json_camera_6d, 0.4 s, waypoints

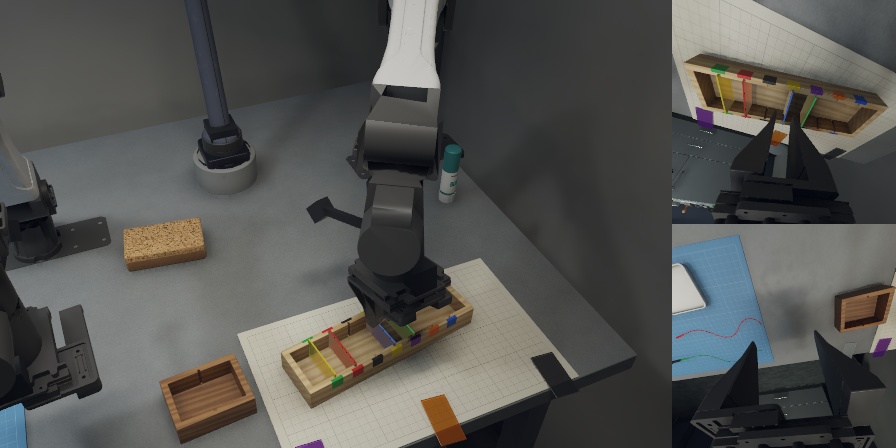R -295 149 650, 4 74 68, 90 -32 30, 75. L 51 108 788, 8 87 49, 85 -32 43, 20. Camera 656, 0 -75 -66
{"right": {"position": [-0.295, 0.149, 0.650], "rotation": [-0.433, -0.598, 0.674, 0.901, -0.318, 0.296], "gripper": 0.075}, "left": {"position": [0.051, 0.108, 0.788], "rotation": [-0.528, -0.380, 0.760, 0.846, -0.319, 0.427], "gripper": 0.020}}

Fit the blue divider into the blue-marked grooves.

{"right": {"position": [-0.295, 0.149, 0.650], "rotation": [-0.433, -0.598, 0.674, 0.901, -0.318, 0.296], "gripper": 0.075}, "left": {"position": [0.051, 0.126, 0.808], "rotation": [-0.526, -0.426, 0.736, 0.846, -0.351, 0.401], "gripper": 0.020}}
